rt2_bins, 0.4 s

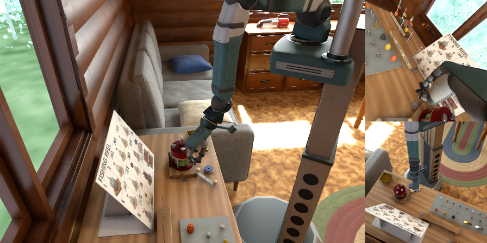R 297 430 161, 0 -1 -100, 51 86 -1, 7, tips 15 32 124, 16 63 125, 7 45 62. Base. Camera -72 1126 839, 44 -72 -54, -86 -51 -1

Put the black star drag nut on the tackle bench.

0 121 134 57 129 127 134 255 129 132 127 129 125 127 128 128 128 128 128 128
